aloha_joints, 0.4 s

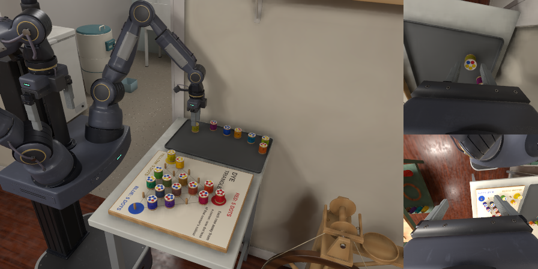R joints -40 -21 -5 101 -20 111 29, 220 -240 371, 0 0 -100, 0 100 0, 110. L joints 10 20 -15 110 -19 44 -8, 386 370 60, 0 0 -100, -5 100 0, 46. Torso joints 522. Base. Camera 813 -786 791, -27 79 -55, 94 35 4
[0.172, 0.342, -0.267, 1.921, -0.332, 0.771, -0.143, 0.42, -0.693, -0.372, -0.096, 1.763, -0.343, 1.936, 0.514, 1.00, 0.522, 0.000, 0.000, 0.000]

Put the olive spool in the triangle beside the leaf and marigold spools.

[0.198, 0.409, -0.273, 1.939, -0.333, 0.681, -0.145, 0.25, -0.693, -0.372, -0.096, 1.763, -0.343, 1.936, 0.514, 1.00, 0.522, 0.000, 0.000, 0.000]
